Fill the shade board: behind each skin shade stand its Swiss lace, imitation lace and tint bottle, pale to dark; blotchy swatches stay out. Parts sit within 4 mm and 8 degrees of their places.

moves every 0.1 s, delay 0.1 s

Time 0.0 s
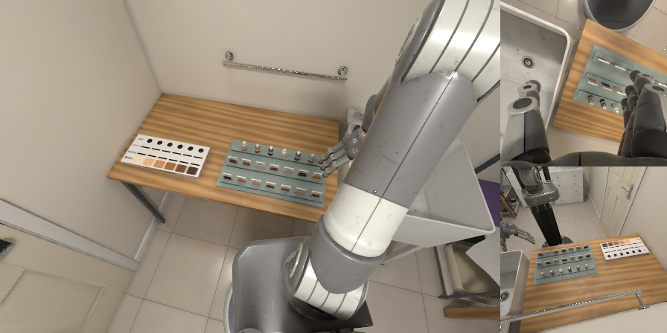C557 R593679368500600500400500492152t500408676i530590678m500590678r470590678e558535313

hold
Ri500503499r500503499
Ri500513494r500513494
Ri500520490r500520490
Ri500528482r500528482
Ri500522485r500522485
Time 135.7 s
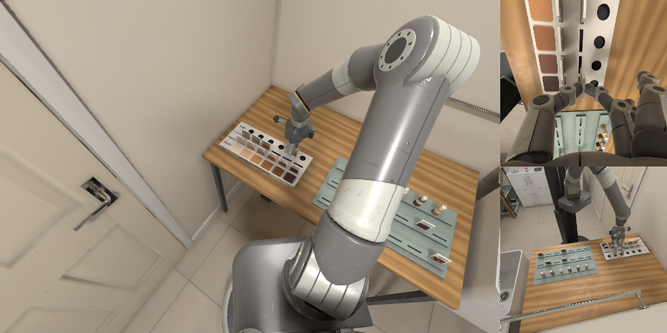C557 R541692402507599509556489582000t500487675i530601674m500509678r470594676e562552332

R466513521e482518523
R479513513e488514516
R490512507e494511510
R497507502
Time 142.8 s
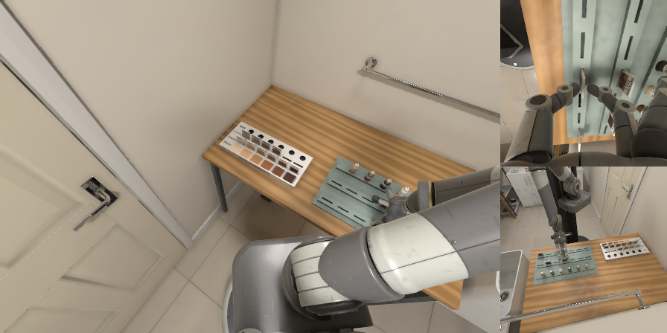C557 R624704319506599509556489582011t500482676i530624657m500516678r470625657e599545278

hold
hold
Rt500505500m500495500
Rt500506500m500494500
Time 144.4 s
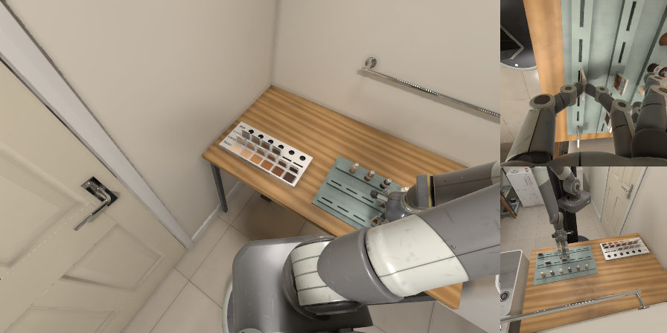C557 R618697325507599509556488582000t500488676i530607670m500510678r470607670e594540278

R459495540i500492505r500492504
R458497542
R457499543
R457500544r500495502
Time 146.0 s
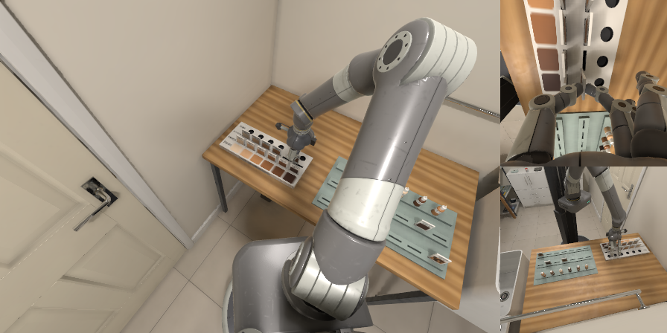C557 R546697398506599509557489582000t500488676i530599675m500510678r470595676e563552332

R489506511
R495504505
hold
hold
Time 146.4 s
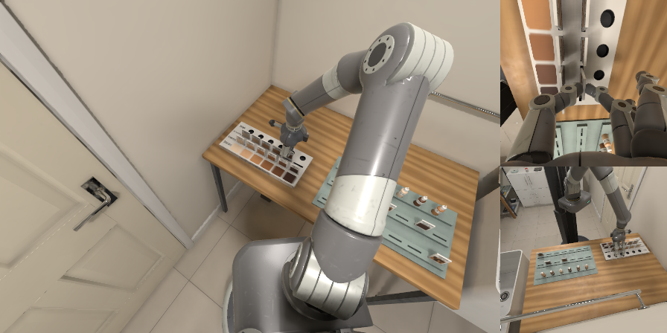C557 R543698401506599509557489582000t500488676i530599675m500510678r470595676e562554334

hold
R500501501
R499502503500500499500
R499503502
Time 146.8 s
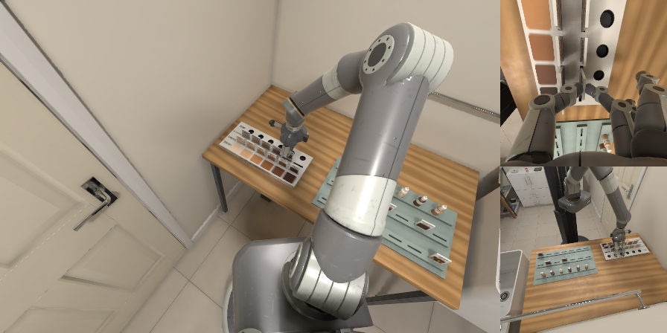C557 R543699401507599510556488582000t500488676i530599675m500510678r470595676e561554335

R500503501
R501505500
R500507500
R499509500
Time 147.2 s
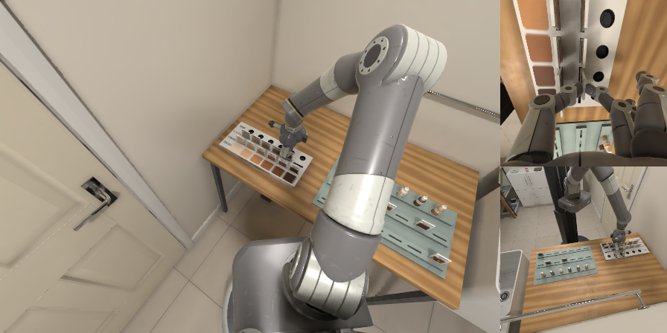C557 R543701402507599510556488582000t500488676i530599675m500510678r470595676e560556336

R500509500
hold
R500501500
hold
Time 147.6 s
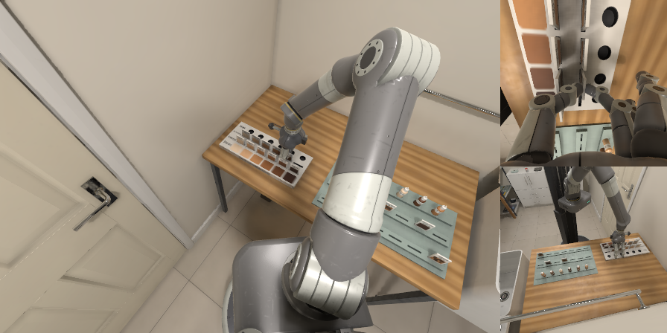C557 R543703402507599510556488582000t500488676i530599675m500510678r470595676e560557338

hold
Rt500510495m500483492
Rt500504499m500494498
Rt500499500m500501500
Rt500498500m500502500
Rt500497500m500503500
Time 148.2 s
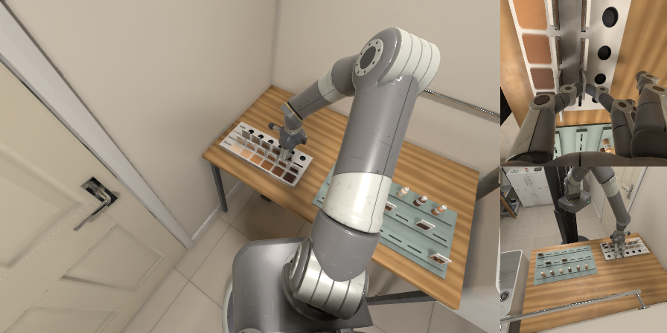C557 R543703401507599510556488582002t500487676i530599675m500512679r470595676e560557338

Rt500496500m500503500
Rt500496500m500503500
Ri500507496r500508496
Ri500514491r500516491
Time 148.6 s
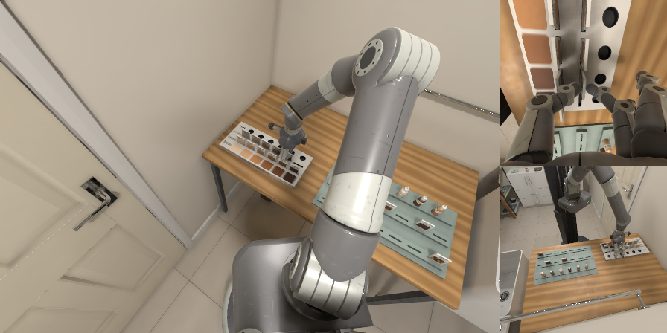C557 R543703401507599510556488582009t500483676i530600675m500515678r470596675e560557338

Ri500515491r500517491
R500498500i500514490r500516490
R500489500i500513490r500514490
R503480497i500510492r500511491
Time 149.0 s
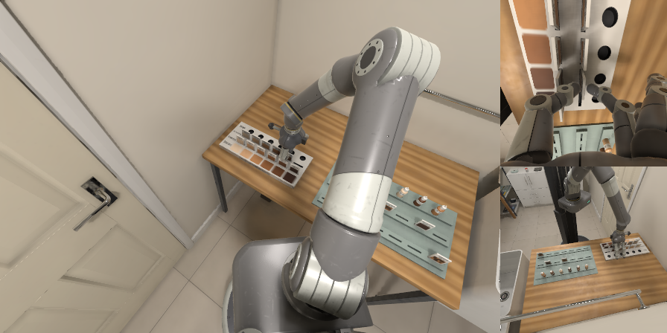C557 R543701401507599510556488582010t500482676i530617663m500516678r470616664e560556336

R519480487i500507494r500508493
R537486476
R548493469i500501499e527486473
R552498466i500503497r500501499
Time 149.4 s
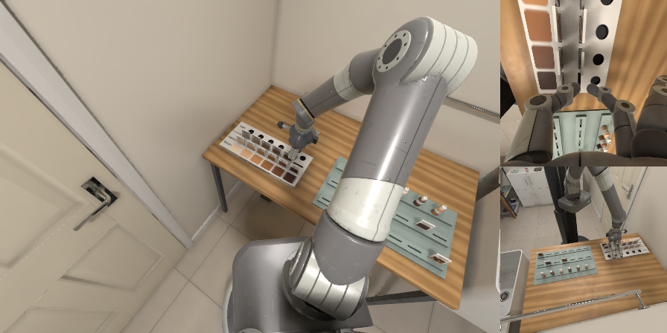C557 R557695392507599510556488582010t500482676i530622660m500516678r470624657e567548326

R552500466
R552500466499500500500
R552500465
R553500466
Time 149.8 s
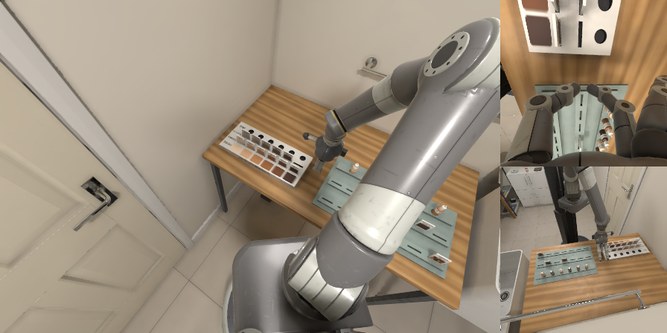C557 R580695377507599510556488582010t500482676i530622659m500516678r470624657e578545314

R553500466e527498470
R552500466e528500468
R552500465e525501469
R552500466
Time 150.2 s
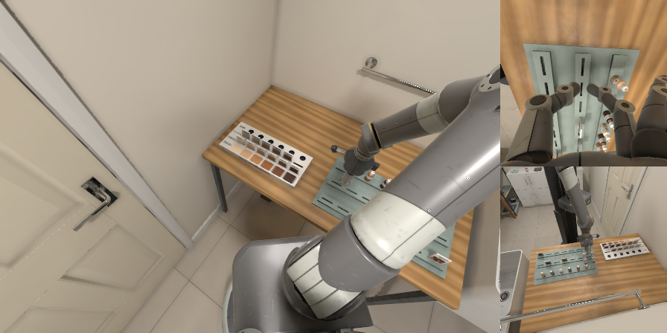C557 R603695362507599510556488582010t500482676i530622659m500516678r470624657e589544300

R552500466
R552501466
R552501466
R552500466
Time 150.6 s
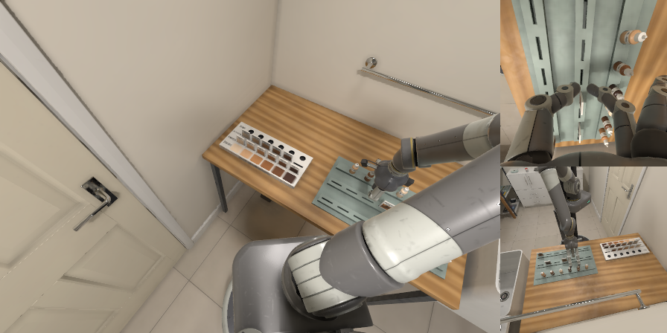C557 R626695347507599510556488582010t500482676i530622659m500516678r470624657e599546286

R552500466e521512465
R552501465e521514466
R552502466
R550502467
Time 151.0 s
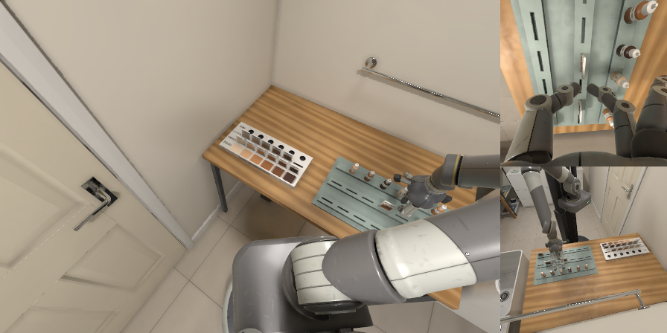C557 R649696331507599510556488582010t500482676i530622659m500516678r470624657e608552272

R544502471
R536502476
R525504484
R514505491
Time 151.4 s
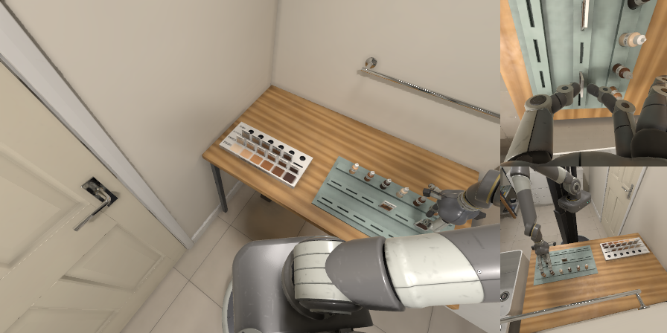C557 R665697321506599510556488582010t500482676i530622659m500516678r470624657e613558264

R506503496
hold
R500500500
hold
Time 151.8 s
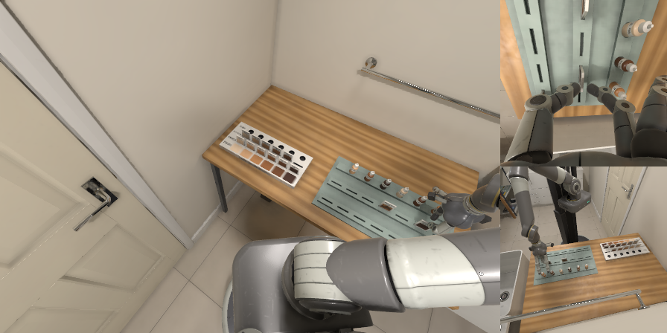C557 R667698320507599509556488582010t500482676i530622659m500516678r470624657e613559263

R500501500
R500506500500500501500
R499511501
R499514501
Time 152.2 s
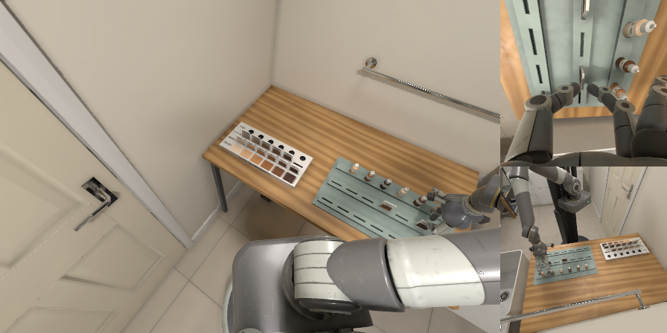C557 R667701320506599509556489582010t500482676i530622659m500516678r470624657e615561264

R499513500
R500508500
hold
hold
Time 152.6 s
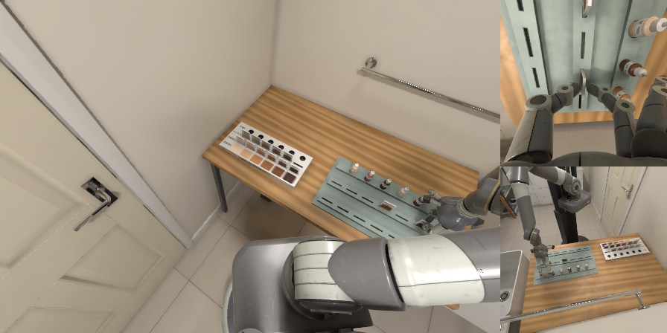C557 R667704320506599509556489582010t500482676i530622659m500516678r470624657e616563265

hold
Rt500505500i500502498m500494500
hold
Rt500505500m500494500
Rt500505500i500503497m500494500
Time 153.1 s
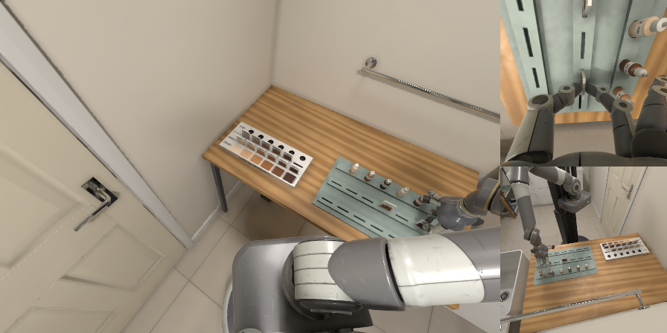C557 R667704320506599509556489582003t500486676i530621660m500512679r470624657e616563265

R499495500t500503498i500503497m500494497r500500501
R499487500t500508496i500500499m500486493r500496504e495493495
R498475501t500513493i500496503m500479488r500493506e489486494
R494463504t500514494i500493505m500479489r500493506e481476500
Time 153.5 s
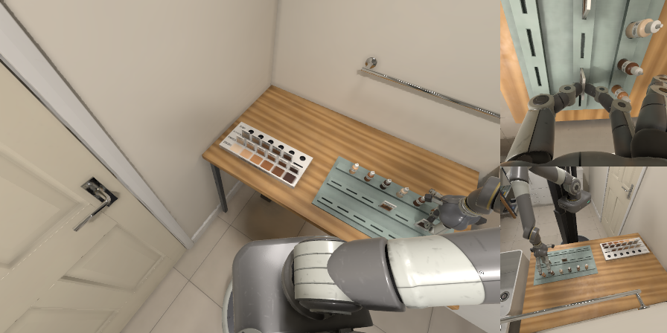C557 R666698320506599510556489582000t500487675i530617663m500510678r470621660e613559263

R482462512i500494504m500479490r500492506e475470509
R465471523i500496503r500492506e475471515
R454483530r500492506e477477519
R450493533i500501499r500492505e480483523
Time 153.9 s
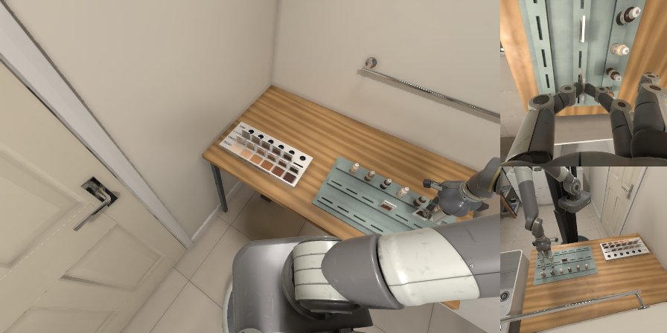C557 R653685329507599510556488582000t500487675i530607671m500509678r470612667e603547269

R448499534t500513494r500492505e483487525
R449500534r500492505e483489526
R449500533500500500500r500492505e483490526
R448500533e483492526
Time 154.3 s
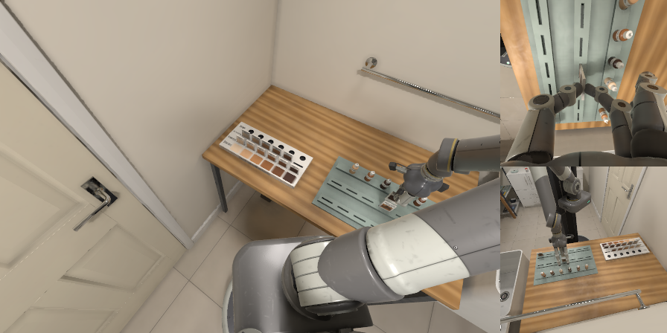C557 R630685344507599509557489582000t500487675i530603673m500509678r470603673e594541281

R448500533
R448501533
R449501533
R448502533
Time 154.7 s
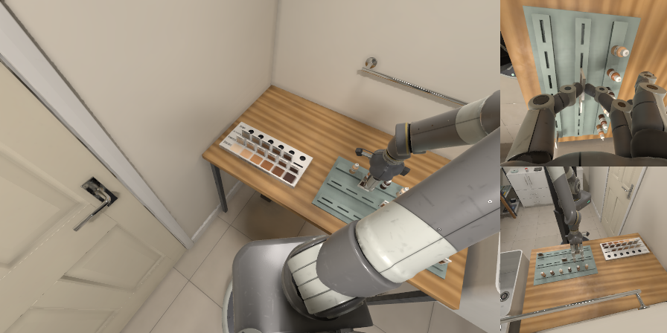C557 R607686359507599509557489582000t500487675i530603673m500509678r470600675e586539294

R449503533
R449504533e484504528
R449505533e485506528
R449506533
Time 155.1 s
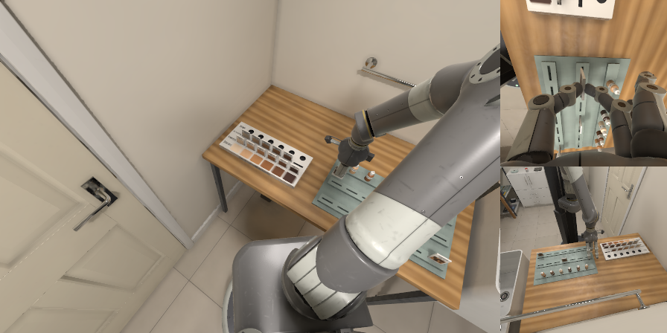C557 R585687373507599509557489582000t500487675i530603673m500509678r470600675e578540307

R449508533
R450511532
R455513529
R463514524
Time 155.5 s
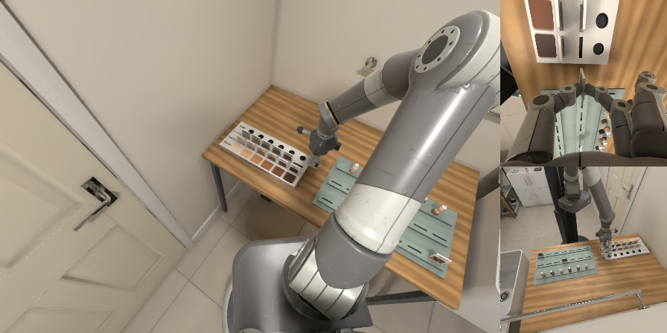C557 R563692387507599509557489582000t500487675i530603673m500509678r470600675e569545321

R474515517
R486514509
R495511503
hold
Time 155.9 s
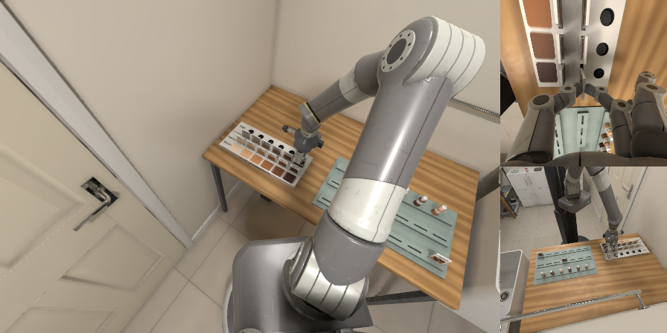C557 R555698392507599509557489582000t500487675i530603673m500509678r470600675e565550329

R500501500
hold
hold
R499501502
R498502504
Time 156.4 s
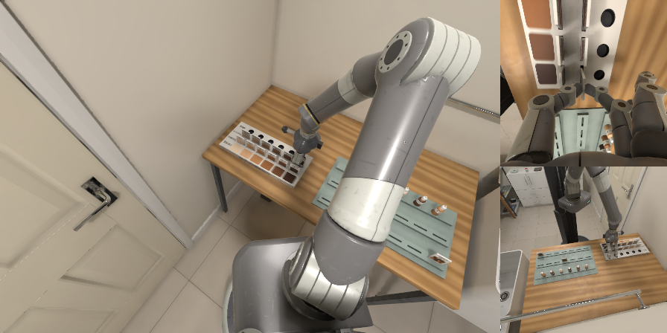C557 R555699393507599509556489582000t500487675i530603673m500509678r470600675e565550329

R499502503e503504502
R500503501
R500505499
R499508499
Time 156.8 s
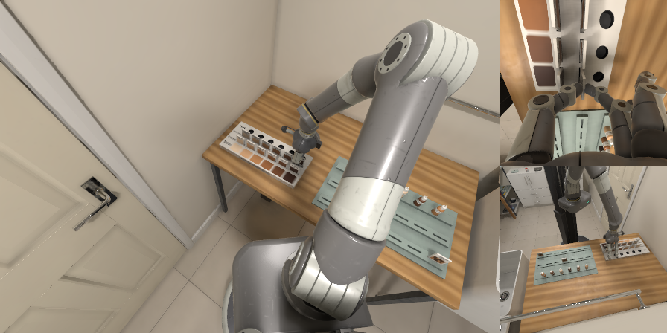C557 R555700393507599509557489582000t500487675i530603673m500509678r470600675e565552331

R500509500
R501508500
R500504500
hold
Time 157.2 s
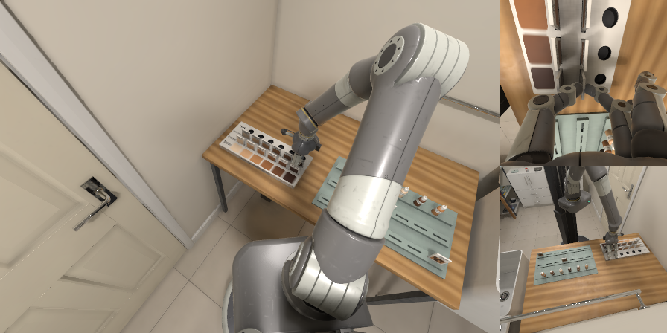C557 R555703393507599509556489582000t500487675i530603673m500510678r470600675e565553332

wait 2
Rt500507497i500503498m500489495
Rt500500501i500501500m500499500
Rt500498500m500501500
Rt500497500m500502500
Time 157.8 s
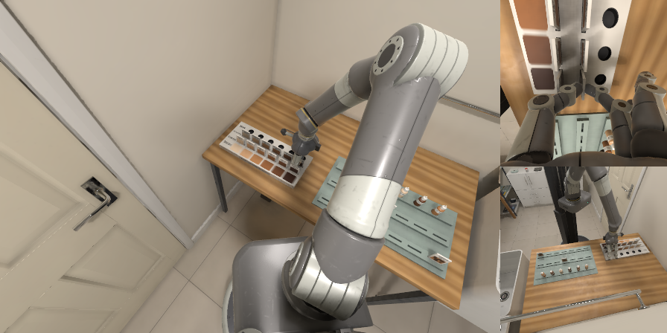C557 R555703393507599509556489582001t500486676i530603674m500511678r470600675e565553332

R500501500t500496499m500503499
Rm500504500r500502499
Ri500501499m500504500r500503498
Rt500499500i500512492r500514491
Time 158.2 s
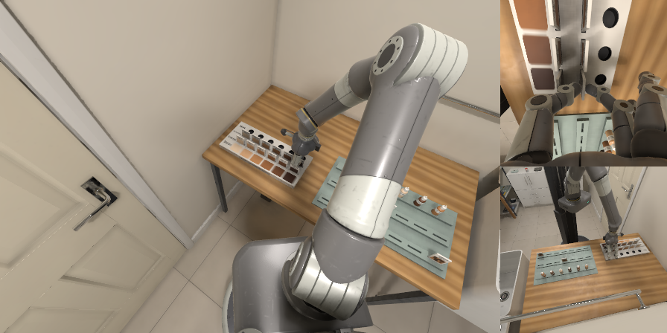C557 R555703393507599509556489582008t500483675i530603673m500514678r470600674e565553332

R500494500i500513491r500518488
R500483500i500513491
R512477495t500499501i500507494r500513490
R534479487i500505496
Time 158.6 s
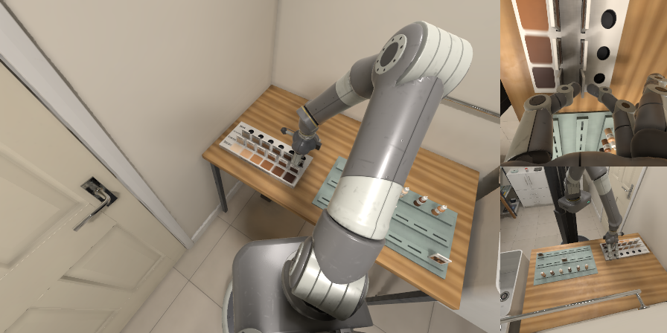C557 R555698393507599510556488582010t500482675i530615665m500516678r470617663e566549328

R552485482i500505496r500506495
R560491480i500506495e533495473
R561496478499500501500e535499474
R560498478i500505496e532502475
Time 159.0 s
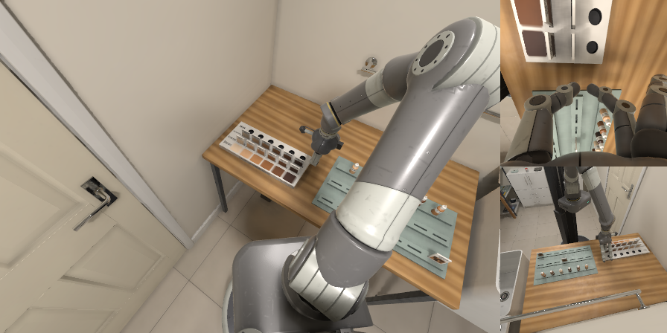C557 R578693385506599509556489582011t500481676i530620661m500516678r470625657e579546316

R561499478i500505496e530504476
R561500478499500500500e529506476
R561501478e528508477
R561501479499501500500i500502498e527509477
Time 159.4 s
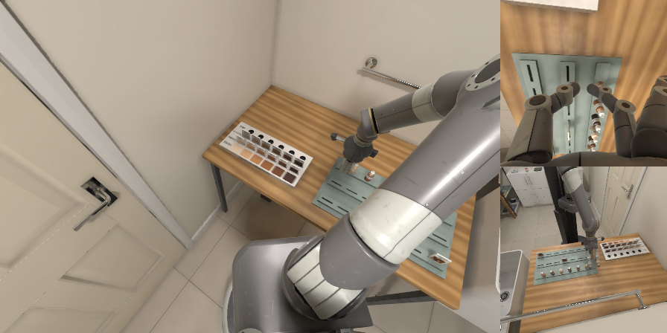C557 R605693375505599508556490582011t500481676i530623658m500516678r470625657e592549305

R560500478
R560500478499500500500
R560501478
R561502478
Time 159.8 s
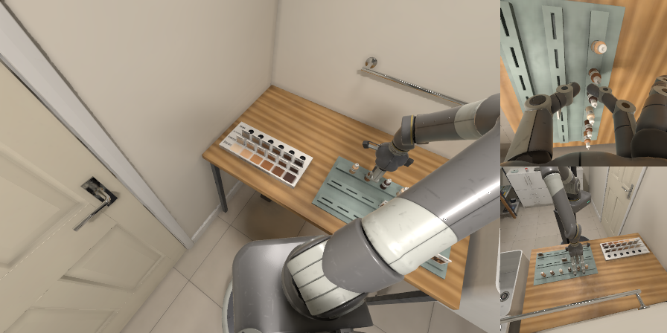C557 R632693365505600507556491582011t500481676i530623659m500516678r470625657e603554295

R556502480500501500500e523518481
R548501483
R537502487500500500500
R524504491
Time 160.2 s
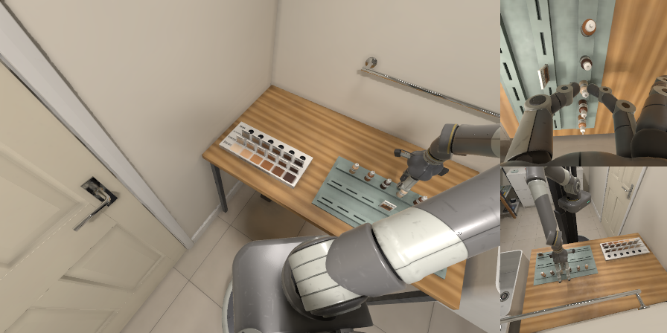C557 R655694357504600507557492582011t500481676i530623659m500516678r470625657e612561288

R512505496
hold
hold
hold
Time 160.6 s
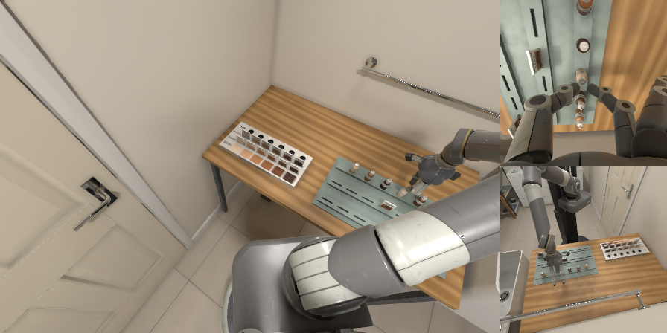C557 R660695355504600507557492582011t500481676i530623659m500516678r470625657e613563288

hold
R500500500t500495500m500505500
hold
hold
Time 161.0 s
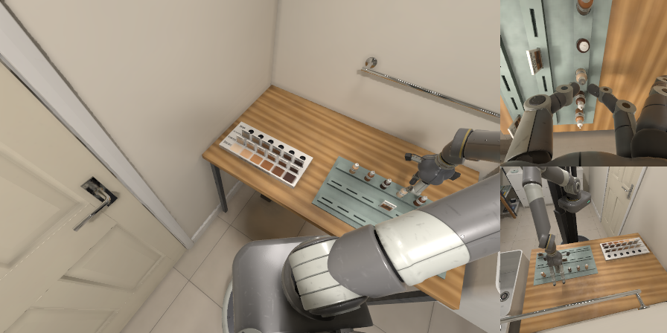C557 R660695355504600507557492582017t500479676i530623659m500519678r470625657e613563288

hold
Rm500501500
hold
R500504500
R500511500
R499516500
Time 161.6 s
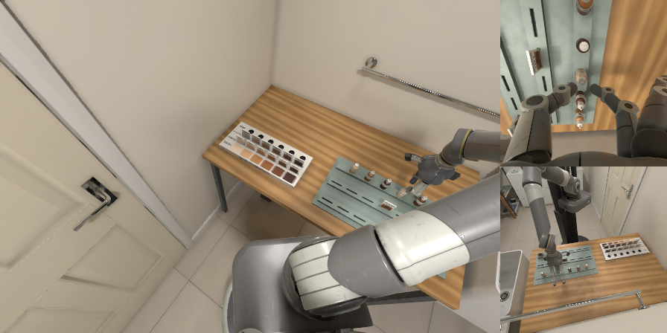C557 R660696355504600507557492582021t500477676i530623659m500521678r470625657e614564289

R500518500
R500514500
hold
hold
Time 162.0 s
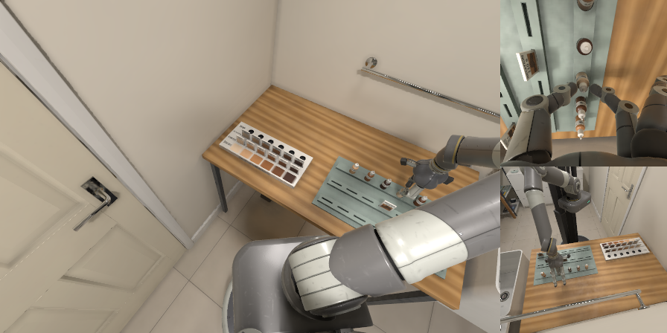C557 R660703355504600507557492582021t500477676i530623659m500521678r470625657e615568290

hold
hold
Rt500505500i500502498m500495500
hold
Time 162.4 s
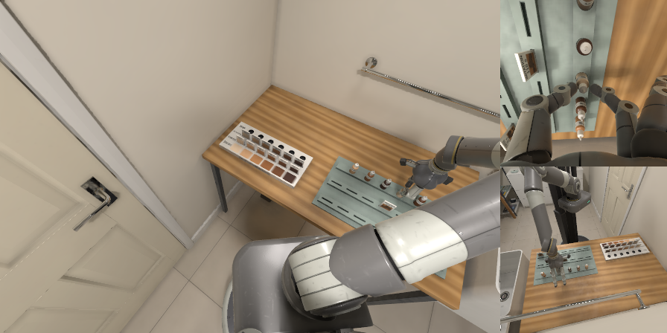C557 R660703355504600507557492582020t500477676i530623659m500521678r470625657e615567290

Rt500505500m500495500
Rt500506500m500495500
Rt500503499i500502498m500496498
Rt500507497i500499500m500487495r500497502
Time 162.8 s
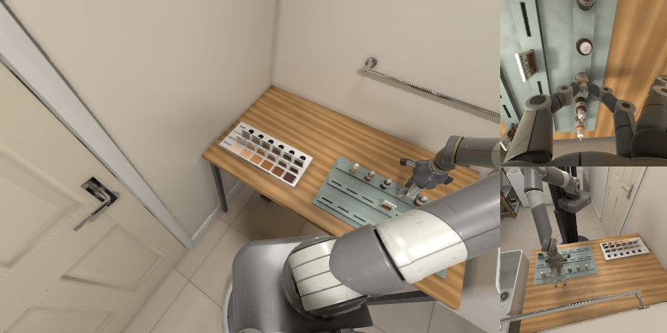C557 R660703355504600507557492582012t500481676i530622659m500517679r470625657e615567290

Rt500512494i500496504m500480490r500493506
Rt500514494i500493506m500478490r500492507
R500495500t500514494i500493505r500492506
R500486500i500493505r500492506
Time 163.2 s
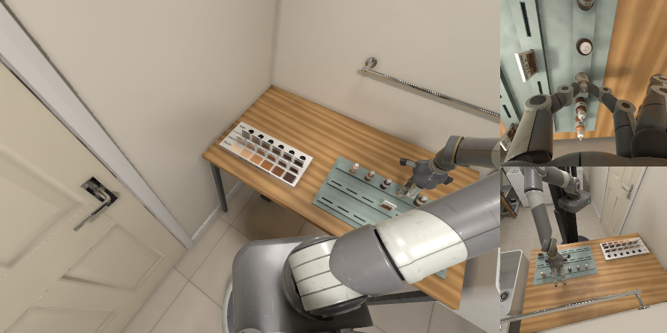C557 R659702355504600507557492582010t500482675i530615665m500516677r470617664e615567290

R497472501i500493505r500492506
R493457504i500492505r500492505e485475492
R482452510r500492505e480472495
R467458518499500500500r500496502e476472502
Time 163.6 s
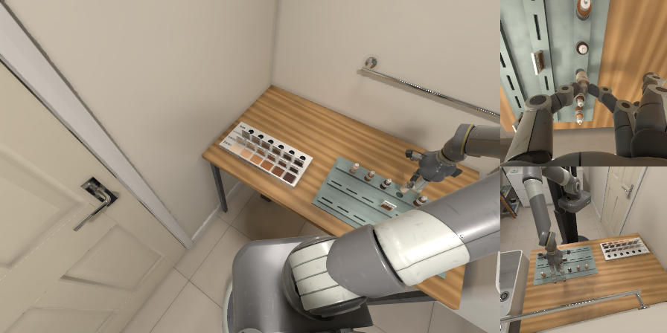C557 R656686358505600507557491582010t500482675i530606671m500516677r470606671e608557287

R455472526i500496502r500495503e476477510
R447487530i500496502r500495503
R444498531
R443500532i500496502
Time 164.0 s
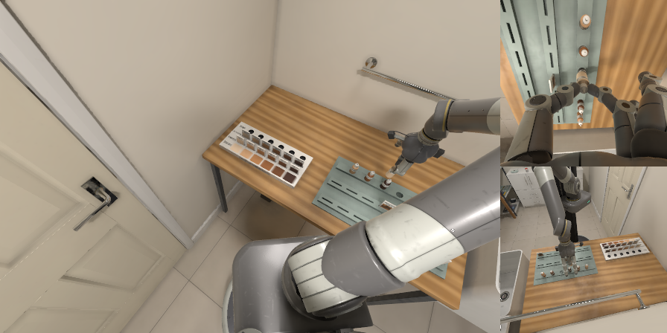C557 R634678370505600506557492582010t500482675i530602673m500516677r470601674e598549294

R442500532
R443500532i500496502r500499500e483497522
R444500532
R444500531
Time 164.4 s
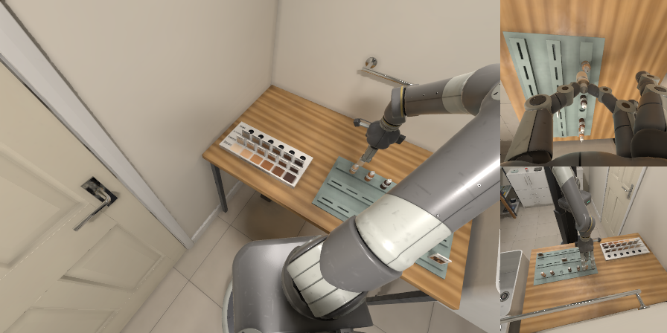C557 R609678384505600506557492582010t500482675i530598675m500516677r470600674e590547305

R442500532i500498501r500497501
R442500532
R443500531r500496502e481505525
R444500531e482507525
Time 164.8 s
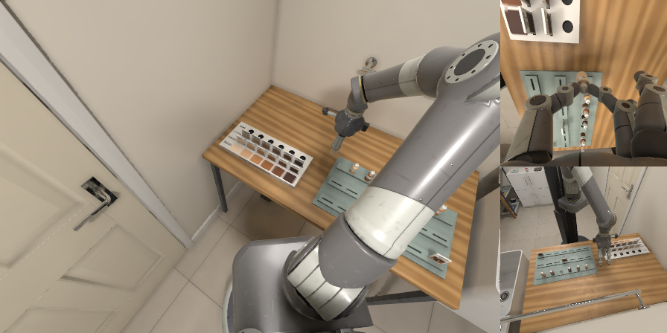C557 R583678398505600506557492582010t500482675i530596676m500516677r470597675e580548317

R444500532e479508526
R443500532e477510527
R444501532e476512527
R444502531e474514528
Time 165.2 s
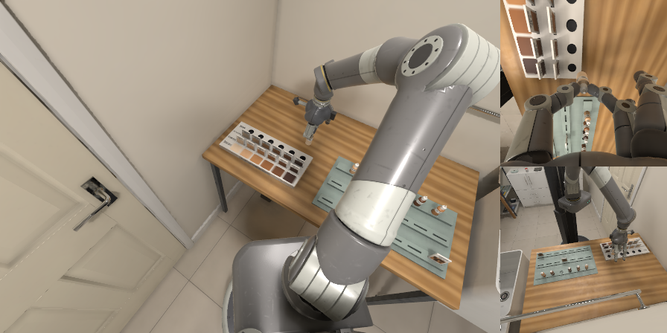C557 R558679413505600506557493582010t500482675i530596676m500516677r470595676e570553329

R443504531e473516528
R444506531e472519528
R444508532e470523528
R444510532e468527527
